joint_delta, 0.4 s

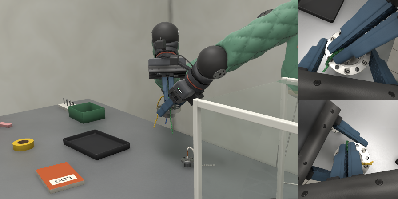R joints 61 24 -41 92 -120 86 -3, 935 -53 171, 39 44 -81, 76 -65 1, 3. L joints 115 19 -133 83 -11 29 -67, 926 -63 134, 14 -69 -71, -98 -20 0, 70. Torso joints 623. Camera 1668 721 439, -63 -74 -25, -75 66 -4

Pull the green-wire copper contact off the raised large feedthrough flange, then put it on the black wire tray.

R506495508500501513501497 L499501501500500500499490
